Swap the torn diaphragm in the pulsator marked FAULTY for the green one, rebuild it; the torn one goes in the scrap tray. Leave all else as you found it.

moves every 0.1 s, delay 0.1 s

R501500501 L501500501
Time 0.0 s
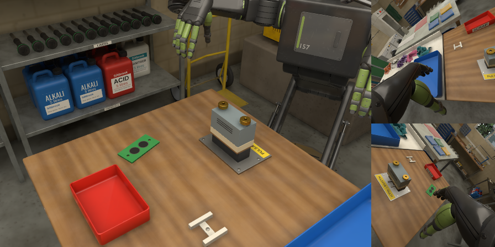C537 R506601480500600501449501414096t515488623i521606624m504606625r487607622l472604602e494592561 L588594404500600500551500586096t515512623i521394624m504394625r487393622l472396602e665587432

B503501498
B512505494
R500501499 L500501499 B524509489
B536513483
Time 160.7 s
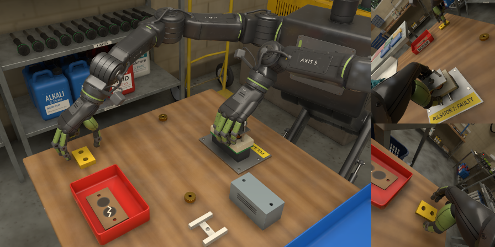C537 R429646422501600500416500446063t515508624i524586625m507586625r490540566l478539559e485594504 L527640430502600501584498555050t515487625i521422625m504422625r488422621l472426609e599578387

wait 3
R502505500t500507500i500494500m500495500 Lt501484498i500508499m500505499r500502500
R502510499 Lt499500500i500501500m500501500r500501500
R501513500m500495500 Lt500502500i500498500m500498500r500498500l500498500
R501512500t500505500i500495500m500495500 L501500501t500504500i500496500m500496500r500496500l500495500
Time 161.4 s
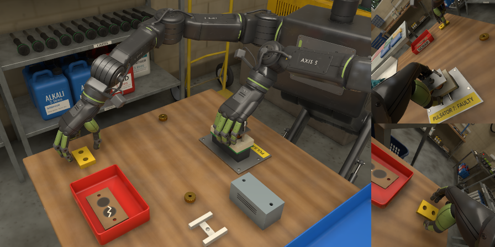C537 R430649422501600500416500446053t515513624i524581625m507582625r490540566l478539559e485596504 L527639430502600501584498555053t515489625i521421625m504421625r488421621l472426609e599578387

R501507500i500495500m500495500 Lt500509499i500489500m500489500r500489500l500486500
Rt500504500i500495500m500495500 L501499500t500513499i500485500m500485500r500486500l501484499
Rt500503500i500495500m500495500 Lt500509500i500489500m500489500
Rt500503500i500495500m500495500 L501497500t500503500i500496500m500495500r500495500
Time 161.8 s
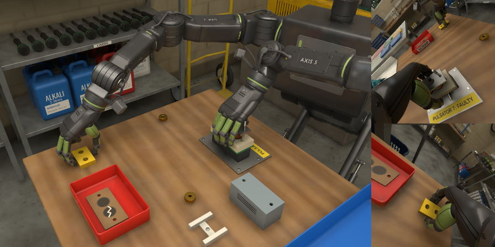C537 R430652422501600500416500446043t515517624i524576625m507576625r490540566l478539559e485597504 L527639430502600501584498555076t515499624i521408626m504408626r488409621l473410609e599578387

Rt500503500i500495500m500495500 L501491500l499496499
Rt500499500i500498500m500495500 L502484500l499497499
Rt500503500i499499500m500499500 L506476498
Rt500510499i499497499m499498499r500500498l501500498 L511470494e516483497
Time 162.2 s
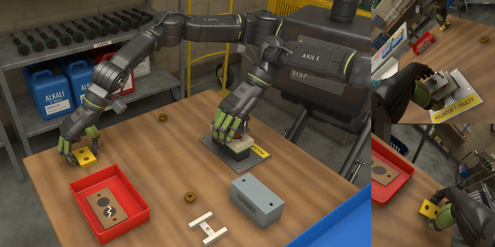C537 R430652422501600500416500446040t515517624i524572625m507572625r490540566l478539559e485597504 L528634430502600501584498555079t515500624i521407625m504406625r488406621l472406607e601574387

Rt501516498i499494499m499496499r500500497 L522471485e528483491
Rm500495498l501501497 L531477477500499500500
Rt501514498i499492499m500492498r500500497 L534484469
Rr500500497l501500498 L531491463499499500500
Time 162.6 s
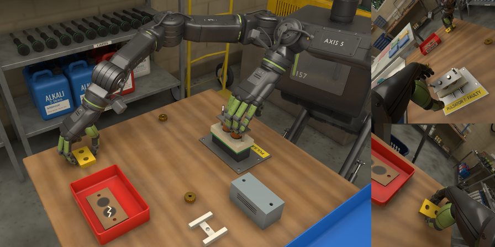C537 R430652422501600500416500446037t515520624i524572625m506573625r490540563l479540557e485597504 L538622422501600501583498555078t515500624i521407625m504406625r488406621l472405607e616570381

Ri499491498l500500498 L524498457
R501499500m500493498r500500497l500500498 L515503454500499500500
R502492500 L503508453500499500500e525514489
R505483501t501515497i500493499r500501497l500501498 L493512454499499500500e513513493
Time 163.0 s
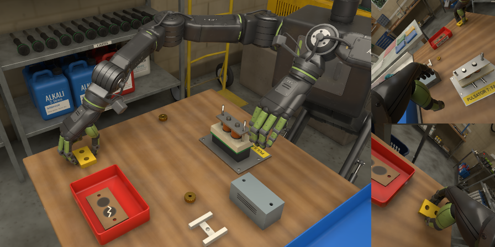C537 R430651422501600500416500446037t515519625i523571625m506572625r490540560l479540554e485596504 L546622403501600501582499557078t515500624i521407626m504406625r488406621l472405607e631576374

R514474502 L485515457499499500500e502513495
R525469503 L481518462
R535467503r500501498l500501498e501479516 L482520470499499501500
R540470504e502479517 L485522479
